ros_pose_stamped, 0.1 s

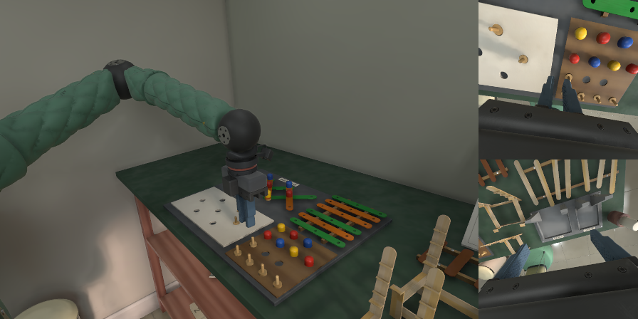R 679 -511 254, 0 0 -100, 0 -100 0, 110. L 618 52 67, 0 0 -100, 0 -100 0, 16. Base. Camera 309 -445 422, 49 80 -34, 83 -55 -9
right_pose: {position: {x: 0.6793, y: -0.5115, z: 0.2539}, orientation: {x: -1.000, y: 0.000, z: 0.001, w: 0.001}}
right_gripper: {position: 0.1100}
left_pose: {position: {x: 0.6185, y: 0.0516, z: 0.0672}, orientation: {x: -1.000, y: -0.001, z: 0.000, w: 0.001}}
left_gripper: {position: 0.0165}
base: {forward: 0.0000, left: 0.0000, turn_left: 0.000}

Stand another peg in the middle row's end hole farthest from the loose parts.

right_pose: {position: {x: 0.6792, y: -0.5113, z: 0.2542}, orientation: {x: -1.000, y: 0.000, z: 0.001, w: 0.001}}
left_pose: {position: {x: 0.6059, y: 0.0008, z: 0.0674}, orientation: {x: -1.000, y: 0.000, z: 0.000, w: 0.000}}
